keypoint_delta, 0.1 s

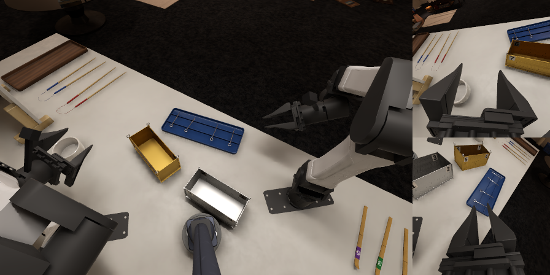R 175 443 349, -86 50 10, -17 -46 87, 24. L -350 444 289, 25 44 86, 80 40 -44, 75. Camera 1394, 0 83 55, 100 0 0

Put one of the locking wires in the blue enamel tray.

R473502501508509497492493480 L495500498495496508487502498
